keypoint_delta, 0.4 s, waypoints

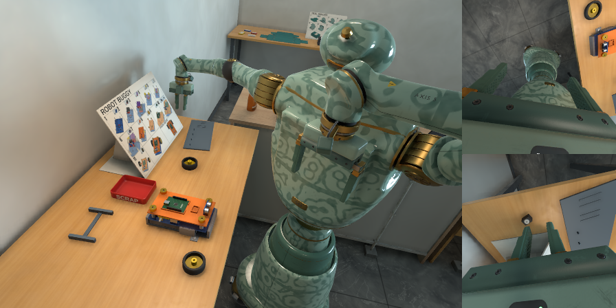R -197 651 1307, -3 99 -15, 99 0 -17, 28. L 223 378 464, 0 100 0, -70 0 71, 110. Base. Camera 728, 5 57 82, 100 -9 0

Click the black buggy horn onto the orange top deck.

R531529517451482491425482441 L500500500499500499499500499 B500500500
